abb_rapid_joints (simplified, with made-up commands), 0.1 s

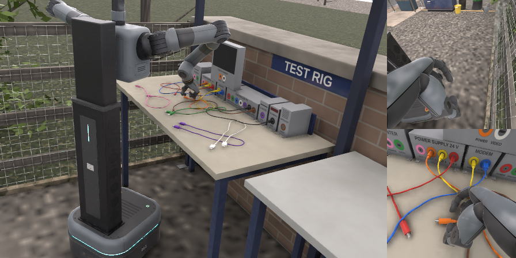R joints 93 64 -117 117 -137 45 -34, 492 -134 858, 8 46 -88, 79 -58 -23, 13, tips 17 26 107, 26 67 109, 6 44 75, -13 40 67. L joints 86 110 -107 120 -86 102 44, 281 438 992, 5 47 -88, 97 18 15, 18, tips 17 -22 108, 26 -71 109, 6 -44 74, -13 -41 66. Torso joints 676. Base. Camera -1252 -1207 1568, 79 46 -41, 53 -85 7
T_ROB_R: MoveAbsJ [93.3,63.6,-117.1,116.7,-136.5,45.2,-34.4], v10, fine, tool0;
T_ROB_R: g_MoveTo 13.0;
T_ROB_R: Set_thumb [17.3,25.9,107.2];
T_ROB_R: Set_index [25.8,66.7,109.0];
T_ROB_R: Set_middle [5.6,43.9,74.9];
T_ROB_R: Set_ring [-13.1,40.0,66.7];
T_ROB_L: MoveAbsJ [86.4,110.5,-106.7,119.9,-86.1,102.2,43.9], v10, fine, tool0;
T_ROB_L: g_MoveTo 18.3;
T_ROB_L: Set_thumb [17.2,-22.4,107.6];
T_ROB_L: Set_index [26.1,-70.7,109.0];
T_ROB_L: Set_middle [5.6,-43.6,74.5];
T_ROB_L: Set_ring [-13.1,-40.6,66.5];
Set_torso [676.1];
Set_base [0.0,0.0,0.0];

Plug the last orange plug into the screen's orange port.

T_ROB_R: MoveAbsJ [92.4,62.5,-116.6,116.4,-137.4,46.3,-33.2], v50, fine, tool0;
T_ROB_R: Set_thumb [17.2,25.0,108.0];
T_ROB_R: Set_index [25.9,66.7,108.9];
T_ROB_R: Set_middle [5.6,43.4,74.5];
T_ROB_L: g_MoveTo 18.4;
T_ROB_L: Set_thumb [17.3,-22.3,107.7];
T_ROB_L: Set_index [26.4,-70.7,108.9];
T_ROB_L: Set_middle [5.6,-44.0,74.2];
T_ROB_L: Set_ring [-13.4,-40.7,65.9];
